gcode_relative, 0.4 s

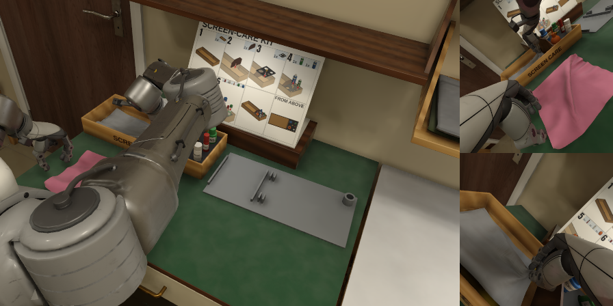R 759 89 56, 6 -6 -100, 99 12 5, 0, tips 18 45 133, 25 59 135, 7 59 134, -11 46 60. L 480 262 64, -7 1 -100, -98 16 7, 40, tips 14 -23 134, 26 -79 136, 7 -79 135, -11 -43 71. Base. Camera -63 -428 800, 72 24 -65, 39 -92 9

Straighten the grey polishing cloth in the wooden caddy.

T1 G91 G1 X-0.5 Y2.0 Z11.6 A0.6 B1.2 C0.0 S0.0
T1 M100 (middle) -0.8 -1.1 0.2
T2 G91 G1 X0.0 Y0.0 Z0.0 A0.0 B0.0 C0.0 S39.9
